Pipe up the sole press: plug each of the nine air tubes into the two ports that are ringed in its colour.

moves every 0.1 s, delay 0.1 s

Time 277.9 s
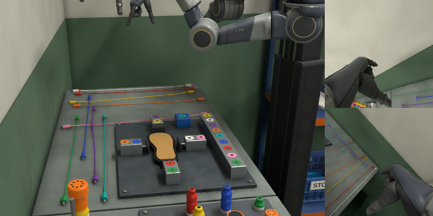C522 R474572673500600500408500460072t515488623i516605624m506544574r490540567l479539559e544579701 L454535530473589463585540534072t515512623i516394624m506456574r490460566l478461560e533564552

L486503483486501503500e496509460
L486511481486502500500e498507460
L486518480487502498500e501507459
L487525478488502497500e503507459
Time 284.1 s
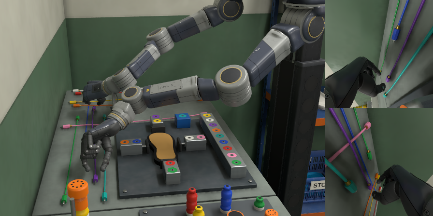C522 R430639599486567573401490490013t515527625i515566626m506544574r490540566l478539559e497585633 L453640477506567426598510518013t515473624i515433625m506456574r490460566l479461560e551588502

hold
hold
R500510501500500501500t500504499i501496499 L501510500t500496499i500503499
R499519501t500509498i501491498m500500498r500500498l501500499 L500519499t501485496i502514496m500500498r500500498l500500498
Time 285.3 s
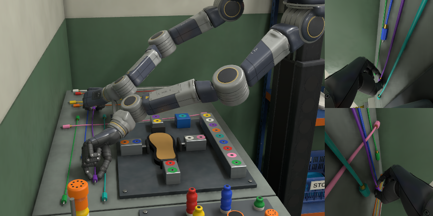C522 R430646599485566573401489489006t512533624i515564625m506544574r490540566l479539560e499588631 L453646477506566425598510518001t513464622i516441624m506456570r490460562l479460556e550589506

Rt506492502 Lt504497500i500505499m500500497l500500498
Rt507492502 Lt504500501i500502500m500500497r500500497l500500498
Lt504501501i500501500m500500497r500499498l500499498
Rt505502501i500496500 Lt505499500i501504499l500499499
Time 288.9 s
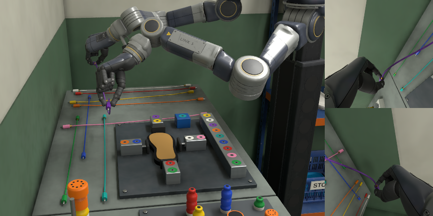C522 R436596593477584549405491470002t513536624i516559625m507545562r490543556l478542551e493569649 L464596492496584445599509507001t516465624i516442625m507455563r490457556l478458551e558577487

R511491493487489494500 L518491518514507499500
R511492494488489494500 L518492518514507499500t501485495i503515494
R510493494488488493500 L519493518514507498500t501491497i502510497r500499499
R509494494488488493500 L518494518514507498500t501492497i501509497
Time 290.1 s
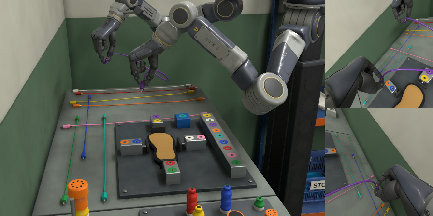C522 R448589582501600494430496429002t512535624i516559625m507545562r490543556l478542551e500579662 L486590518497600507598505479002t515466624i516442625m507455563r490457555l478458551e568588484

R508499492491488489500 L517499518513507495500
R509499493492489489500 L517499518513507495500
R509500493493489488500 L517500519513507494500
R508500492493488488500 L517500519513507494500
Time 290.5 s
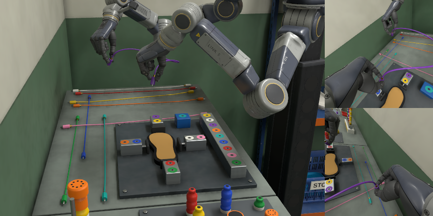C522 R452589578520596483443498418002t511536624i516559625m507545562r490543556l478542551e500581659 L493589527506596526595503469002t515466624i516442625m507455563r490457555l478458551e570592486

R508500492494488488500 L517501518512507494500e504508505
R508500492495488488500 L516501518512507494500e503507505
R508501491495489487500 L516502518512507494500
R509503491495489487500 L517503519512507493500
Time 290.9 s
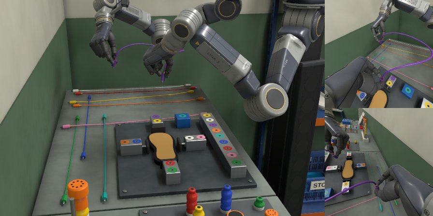C522 R456589575541589481459499409002t511536624i516559625m507545562r490543556l478542551e498580653 L501589536517589542592501460002t515466624i516442625m507455563r490457555l478458551e571596489

R509503491496488487500 L517503519512507493500
R509506492497489488500 L517505519512507493500
R509514491498491490500 L517514520509506494500
R509521492498493492500 L516521519507504495500
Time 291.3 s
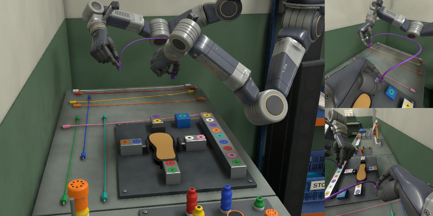C522 R460592571560578485475501403002t511536624i516559625m507545562r490543556l478542551e495578645 L508591545531578555587500450002t515466624i516442625m507455563r490457555l478458551e573601493

R506515495499496495500 L511515512504502497500
R503505499
L501500500
hold
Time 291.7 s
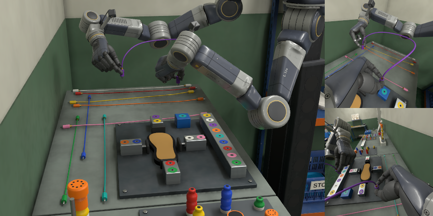C522 R462597569566574487480501402002t511536624i516559625m507545562r490543556l478542551e495580640 L511597550535574557585500448002t515466624i516442625m507455563r490457555l478458551e576607497

R501499500
hold
L501500500
L501501500
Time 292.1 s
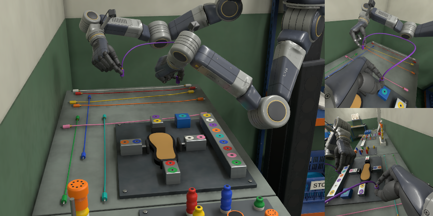C522 R462597569566574487480501402002t511536624i516559625m507545562r490543556l478542551e495580640 L511597550535574557585500448002t515466624i516442625m507455563r490457555l478458551e576606497

hold
hold
L501499500
hold
B497503500
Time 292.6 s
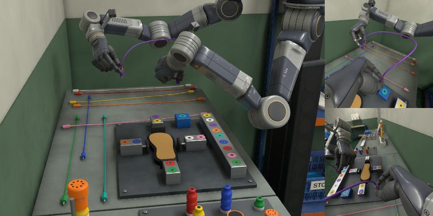C522 R462597569566574487480501402002t511536624i516559625m507545562r490543556l478542551e495580640 L511597549535574557586499448002t515466624i516442625m507455563r490457555l478458551e576607497

B488511500
B476521500
B467530501
B462535501
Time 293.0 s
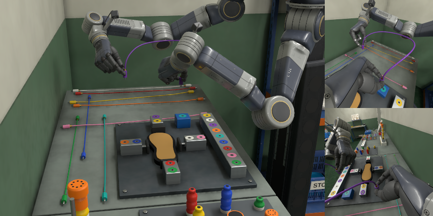C522 R467598567566574487480501402002t511536624i516559625m507545562r490543556l478542551e502580639 L516597548536574557585499448002t515466624i516442625m507455563r490457555l478458551e583607495

B463534501
B469528500
Rt503509497 B479519500
B491509500
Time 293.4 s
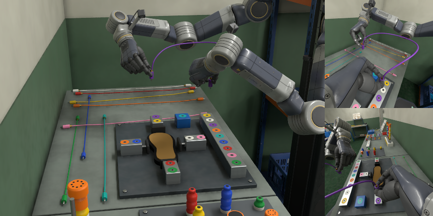C522 R491596559565575487480501402002t511536624i516559625m507545562r490543556l478542551e521580631 L539596540534574558586500448002t515466624i516442625m507455563r490457555l478458551e603607488

hold
hold
hold
Lt502491497i501507498
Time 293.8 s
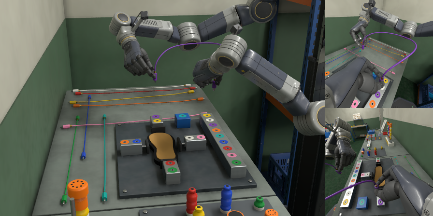C522 R491597558566574487480501402002t512536624i516559625m507545562r490543556l478542551e524580630 L540597539535574557586499448002t515466624i516442625m507455563r490457555l478458551e605606487

hold
hold
hold
hold
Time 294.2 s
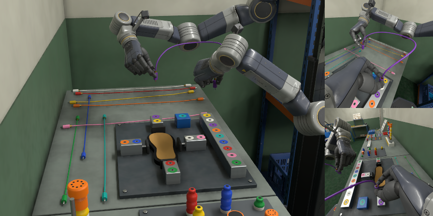C522 R492596558566574487480501402002t512535624i516559625m507545562r490543556l478542551e524580630 L541597539535574557586500448002t515465624i516441625m507455563r490457555l478458551e606607487

hold
hold
R503521500502500500500 L503521500502500502500
R503543500503500500500 L504542500503500503500
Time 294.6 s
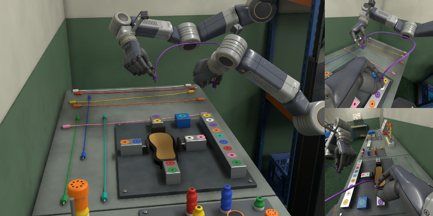C522 R492597558566574487480501402002t512535624i516559625m507545562r490543556l478542551e524580630 L541597539535574557586499448002t515465624i516441625m507455563r490457555l478458551e606607487

R502551500503500500500 L503549500503500502500
R501549500 L502547500t501492498
R502544500 L501544500i501508497
R502537500t503510497i501491497 L502538500500500501500t501490497i502510496
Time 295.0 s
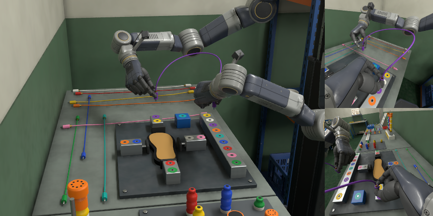C522 R492617558566574490480505402002t512535624i516559625m507545562r490543556l478542551e528587628 L541617539533573560586504448002t515465624i516441625m507455563r490457555l478458551e615615495

R502522500t503509498i501492498 L502522500t500492498i501508497
hold
R501499501
hold
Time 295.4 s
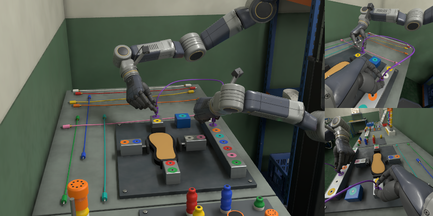C522 R493628558566574490480505402002t512536624i516559625m507545562r490543556l478542551e529590626 L542627539533573560586505448002t515465624i516442625m507455563r490457555l478458551e619618499

hold
Rt502509497 Lt502491498
hold
hold
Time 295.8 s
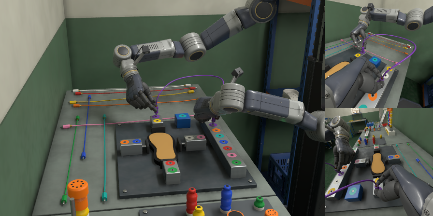C522 R492628559566575490480505402002t512536624i516559625m507545562r490543556l478542551e529590626 L542627539532573560586505448002t515465624i516442625m507455563r490457555l478458551e619618499

hold
hold
hold
hold
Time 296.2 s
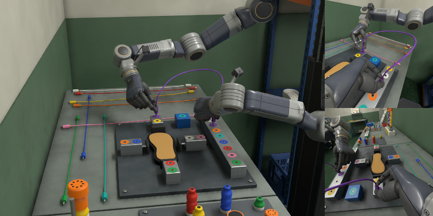C522 R492628559566575490480505402001t512536624i516560625m507545562r490543556l478542551e529590626 L542627539532573560586505448002t515465625i516442625m507455563r490457555l478458551e619618499

hold
hold
hold
hold
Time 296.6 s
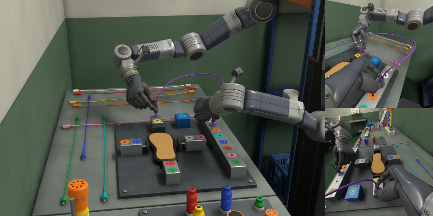C522 R492628559566575490480505402001t512536624i516560625m507545562r490543556l478542551e529590626 L542627539532573560586505448002t515465625i516442625m507455563r490457555l478458551e619618499

hold
R501500499
R500501498499500499500
R500501499
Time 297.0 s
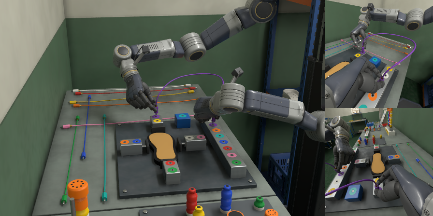C522 R492628558566575490480505402001t512536624i516560625m507545562r490543556l478542551e529590626 L542627539532573560586505448002t515465625i516442625m507455563r490457555l478458551e619618499

R501501500
R502501500
R502502500
R502503501
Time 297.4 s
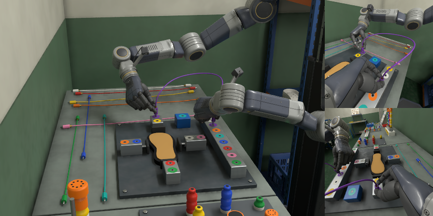C522 R492629558567574489480504402001t512536624i516560625m507545562r490543556l478542551e529589625 L542627539532573560586505448002t515465625i516442625m507455563r490457555l478458551e619618499

R502503501
hold
Ri501490496
Rt502511497i502488496
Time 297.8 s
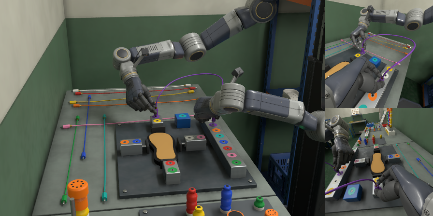C522 R492630558567574489480504402001t512536624i516560626m507545562r490543556l478542551e529590625 L542627539532573560586505448002t515465625i516442625m507455563r490457555l478458551e619618499

Rt502513496i502486495
Rt502516495i502485495
Rt502518494i502484494
Rt503520493i503482493
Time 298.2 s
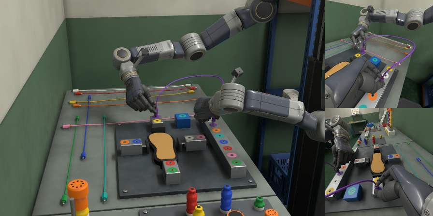C522 R492630558567574489480504402001t512536624i516559625m507545562r490543556l478542551e529590625 L542627539532573560586505448002t515465625i516442625m507455563r490457555l478458551e619618499

Ri503481492 Lt500491497i501507498
R501501500t504521492i504479491
R502503500
R502505501t504522491
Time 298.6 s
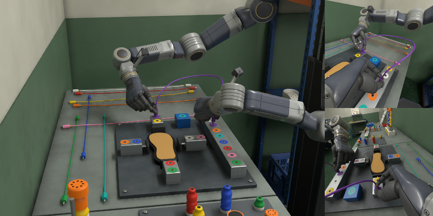C522 R492630558567574489480504402001t512536624i516558625m507545562r490543556l478542551e529589625 L542627539532573560586505448001t514465624i516441625m507455563r490457555l478458551e619618499

R502505501501500500500i502480491
R503506500e497497500
R503508500e499499500 L500500500
hold
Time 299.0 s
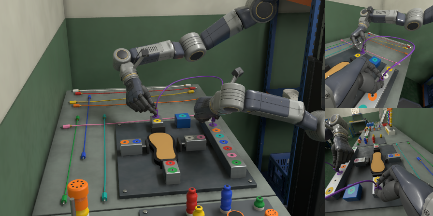C522 R492631558567574490480504402000t512536624i516558625m507545562r490543556l478542551e529589625 L542627539532573560586505448001t514464624i516441625m507455563r490457555l478458551e619618499

hold
hold
L500500500499500497500
R503504501 L499500500499500494500
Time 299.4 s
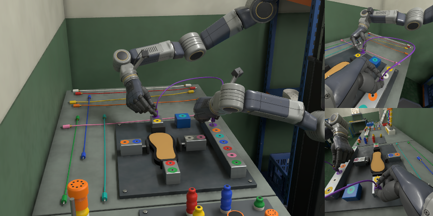C522 R492632558567574490480504402000t512536624i516558625m507545562r490543556l478542551e529589625 L542627539532573560586505448001t514464624i516441625m507455563r490457555l478458551e619618499

L500501500500500495500
L501502500
L501502500t502492497
L501502500
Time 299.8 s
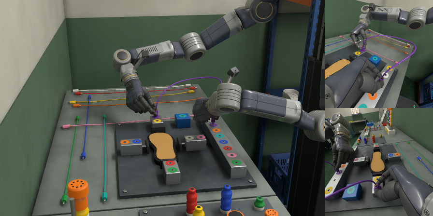C522 R492632558567574490480504402000t512536624i516558625m507545562r490543556l478542551e529589625 L541628539537571560586499448001t514464624i516441625m507455563r490457555l478458551e617617497

L501502500
L501502500
hold
hold
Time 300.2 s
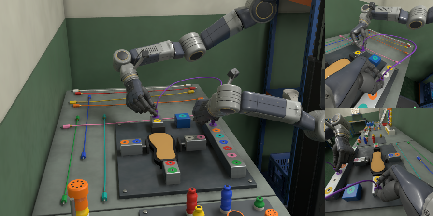C522 R492632558567574490480504402000t512537624i516559625m507545562r490543556l478542551e529589625 L541629539537571560586499448001t515464624i516441625m507455563r490457555l478458551e617617498

hold
L501502500t502488496i502512496r500500501
L501503501t502486495i502515495
L502503501t502484495i503516494
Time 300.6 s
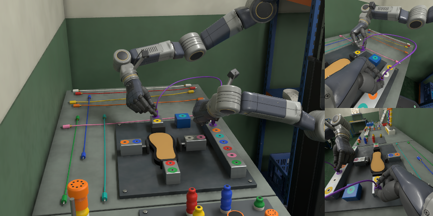C522 R492632558567574490480504402000t512537624i516559625m507545562r490543556l478542551e529589625 L541629539537571560586499449001t515464624i516441625m507455563r490457556l478458551e617617498

L502504500t502481493i503519492
L502505500t503478491i504522490
L501505500t503475489i505525488r499500499
Lt503472487i505527487
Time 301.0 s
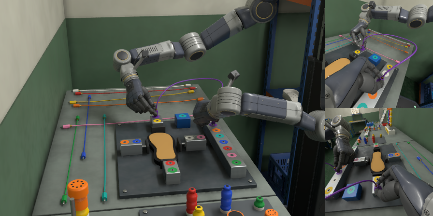C522 R492632558567574490480504402000t512537624i516559625m507545562r490543556l478542551e529589625 L542630539537571560586500449000t516464624i517442625m507455563r490457556l478458551e618618498

Lt503469485i505530484
L502503501
hold
Lt502477490i504523489
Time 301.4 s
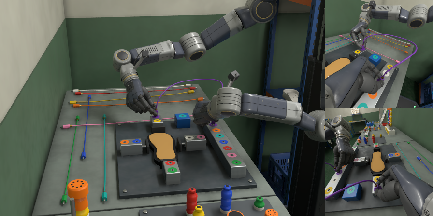C522 R492632558567574490480504402000t512537624i516559625m507545562r490543556l478542551e529589625 L542630539536571560586500449000t515463623i516442625m507455563r489457556l478458551e618618498

Rt503521492 L501502500t501492497i501508497
L501501500t500501500i500499500
L501500500t500502500i500498500
Lt500503500i500497500e499498496
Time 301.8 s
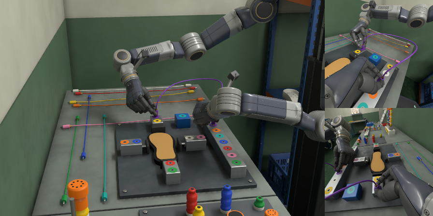C522 R492632558567574490480504402000t512537624i516559625m507545562r490543556l478542551e529589625 L542630539537571560586499449002t516465624i516440625m507455563r489457556l478458551e618618498

L501499501t500504500i500497500
Lt500506500i499495500m500501505r500502504l500502504
Lm500501504r500501504l500501503
Li499498500m499501509r500502507l501502506
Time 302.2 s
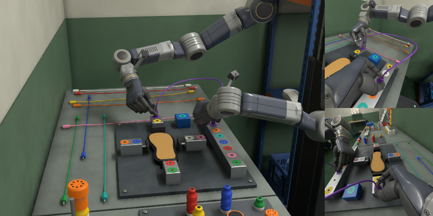C522 R492632558567574490480504402000t512537624i516559625m507545562r490543556l478542551e529589625 L542630539537571560586499448010t515470624i515435625m507456566r490458559l478460553e618617497

Lt500501501r500500504l501500503
Lr500500503l500500503
L500499500t500498500i500503500m500500503r500501504l501501503
L501494502497500499500t500492498i501507498r500501503
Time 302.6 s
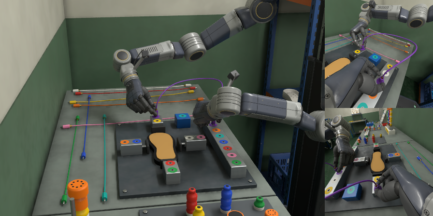C522 R492632558567574490480504402000t512537624i516559625m507545562r490543556l478542551e529589625 L542630539537571560586499448011t515472624i515434625m506457572r490459563l478460557e618617497

L502489504494500499500t500498500i500502500
L502492504495501500500t501492498i501506498
Lt501484495i502515495m500500497r500500497l500499498
Lt500498500i500502500m500499500r501500500l500499500
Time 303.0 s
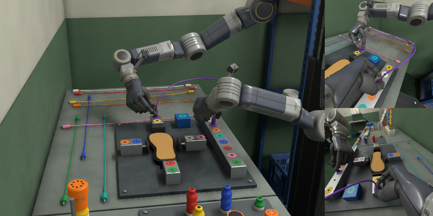C522 R492632558567574490480504402000t512537624i516559625m507545562r490543556l478542551e529589625 L542627540538574555585495448001t516465623i516440624m506457574r490460566l479461559e616616496

Lt501493498i501506499m500500498r500500498l500499499
Lt499509503i499492503m500500502r500500502l500500502
Lt499503501i499497501l500500501
Lt500497500i500502500m500500499r500500499l500500499
Lt501488497i502510497m500500497r500500497l501500497
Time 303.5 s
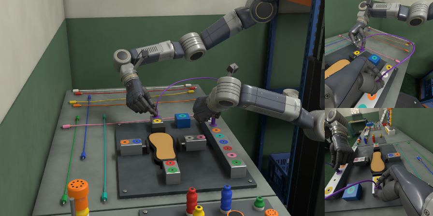C522 R492632558567574490480504402000t512537624i516559625m507545562r490543556l478542551e529589625 L542627540538574555585495448003t515466624i516440625m506457573r490460565l478461559e616616496

Lt500499501i500500501m500500501r500500501l501500501
Lt499501501i499498501
Lt500496499i500503499m500500501r500500501l500500501
Lt501494498i501506498m500500497r500500497l500500497
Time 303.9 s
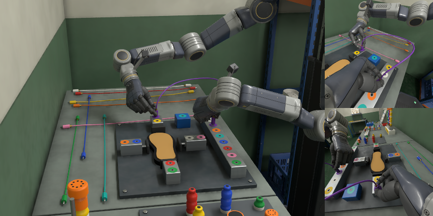C522 R492632558567574490480504402000t512537624i516559625m507545562r490543556l478542551e529589625 L542627540538574555585495448000t515463624i516442625m506457573r490460565l479461559e616616496

Ll500500497
Lt500495499m500500497r500500497
Lm500500497r500500497l501499498
Lm500500497l501499498
Lt500494498m500500497r500500497l500499498
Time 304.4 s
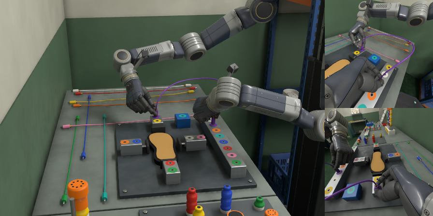C522 R492632558567574490480504402000t512537624i516559625m507545562r490543556l478542551e529589625 L542627540538574555585495448000t515461624i516443625m506457570r490460562l479460556e616616496

Li500505499m500500497r500499498l500500498
L500500500r500499498l500500498
L499500499i501506498m500499498r500499498l500499498
L499501499t500493498i501507498m500499498
L500503499i501506498r500499499
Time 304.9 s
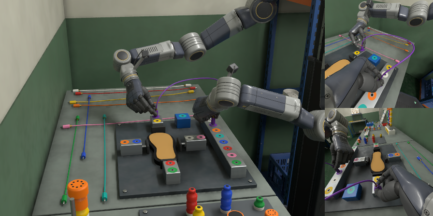C522 R492632558567574490480504402000t512537624i516559625m507545562r490543556l478542551e529589625 L542627540538574555585495448000t515461624i516444625m507456566r490459558l479459553e616616496

L501504500i501506498
L502505500t500492498i501507498m500500499r499499499l500500499
L502505500t500491497r499499499
L501505500m500500499
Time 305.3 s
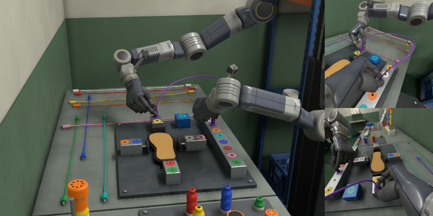C522 R492632558567574490480504402000t512537624i516559625m507545562r490543556l478542551e529589625 L541628540538574556585496448000t516461624i516444625m507455564r490458557l478459552e616616496

Lt500493498i501506498r500499499
Lt499495498i500505498r500499500
Lt499496499i500504499m500500502r500500501l501500501
Li500503499r500501502l501501502
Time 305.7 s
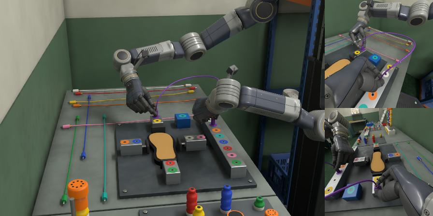C522 R492632558567574490480504402000t512537624i516559625m507545562r490543556l478542551e529589625 L541628539538574556585496448000t517461624i517444625m507455563r490457556l478459551e616616496

Lt499494499i501505499m500501503r500501502
Lt499494498m500500501
L502503500i500504499
Lt499495499m500500501r500500501l500500501
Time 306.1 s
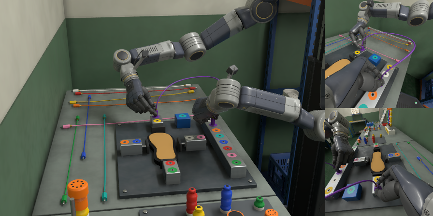C522 R492632558567574490480504402000t512537624i516559625m507545562r490543556l478542551e529589625 L541628539538574556585496448000t517461625i517444625m507456566r490458559l479460553e616616496

L502505500t499496499i500503499m500500502
L502507500t499497499i500502499m500501503r500501502l500500502
L502507500r500501502
Rt504520493i503479491 Li500501500m500500502r500501503l501501502
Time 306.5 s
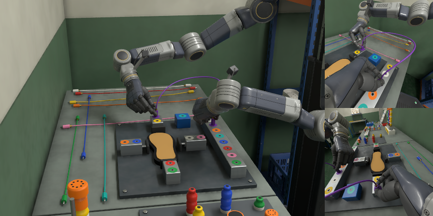C522 R492632558567574490480504402000t512537624i516559625m507545562r490543556l478542551e529589625 L542629539537574556585496448000t517462625i516444625m507456568r490458560l478460554e616616496

Li500502500m500500502
Lt499493498i501506499m499500500r500500501
L502505500499500499500m500500498r500499498l500499498
L502504500t498495498i500504498m500500498r500500498l500499499
L501503500500500500500t498501499i499499499m500500501r500500501l500500501
L501501500t498508500i498493500r500502503l501502503
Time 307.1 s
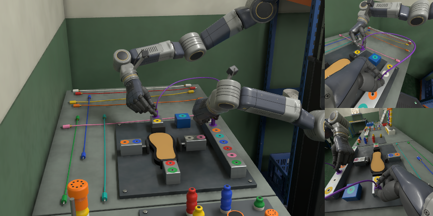C522 R492632558567574490480504402000t512536624i516559625m507545562r490543556l478542551e529589625 L542629539538574556585496448000t517462624i517444625m506456568r490459561l478460555e616616496

L501500500t498509500i498491500m500500502r500502504
L501500500500500500500t498509501i498490501m500500502r500501503l500501502
L501499500t499504500i499494500m500500502
Li500498500m500500502r500499501
